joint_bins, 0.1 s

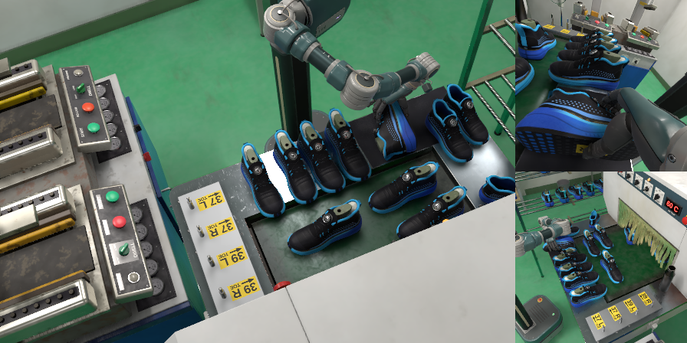R joints 78 -1 -109 83 -90 114 44, 414 16 60, 24 -28 -93, -62 -78 7, 82, tips 16 -9 123, 20 90 126, 4 87 126, -12 84 121, -30 122 87. Torso joints 718. Base. Camera 1118 -980 1711, -45 26 -85, 65 75 -11

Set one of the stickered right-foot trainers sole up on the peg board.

128 128 128 128 128 128 128 173 128 129 127 128 128 128 128 128 128 128 128 128 128 128 128 128 128 128 128
